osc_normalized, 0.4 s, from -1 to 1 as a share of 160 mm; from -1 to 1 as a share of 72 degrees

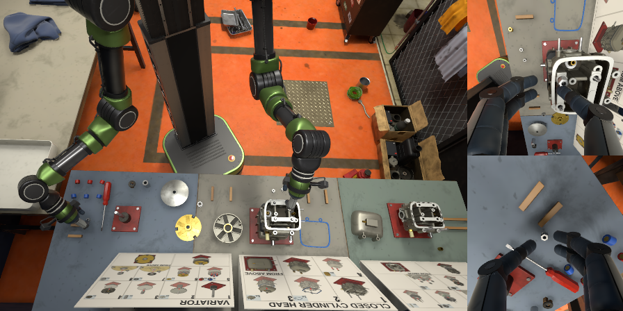R 323 -620 49, 0 0 -100, -94 -33 0, 25, tips 0 -22 145, 12 20 147, -12 20 147. L 635 49 251, 0 -1 -100, 80 -60 1, 27, tips 0 25 147, 12 -19 146, -12 -19 147. Base. Camera 740 -251 1080, -34 23 -91, 48 88 4

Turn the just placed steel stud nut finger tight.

[-0.002, 0.001, 0.002, 0.000, 0.000, 0.000, 0.58, 0.000, 0.000, 0.000, 0.000, 0.000, 0.000, 0.000, 0.000, 0.000, 0.064, -0.013, -0.001, 0.000, 0.000, 0.000, 0.90, 0.000, -0.019, -0.008, 0.000, 0.000, 0.000, 0.000, 0.000, 0.000, 0.000, 0.000, 0.000]
